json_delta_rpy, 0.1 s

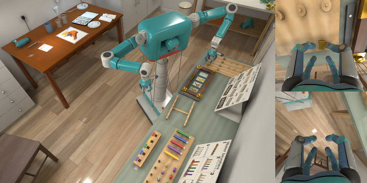R 368 -394 161, -1 -1 -100, 60 -80 0, 36, tips 0 -25 123, 25 0 123, 0 25 123, -25 0 123. L 274 360 60, -1 -1 -100, 89 -45 0, 42, tips 0 28 123, 28 0 123, 0 -28 123, -28 0 123. Base. Camera 1181 -839 1246, -58 27 -77, 47 88 -4

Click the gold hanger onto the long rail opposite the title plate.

{"right": {"grip": 0.29}, "left": {"position": {"x": -0.2, "y": -0.5, "z": -8.9}}}
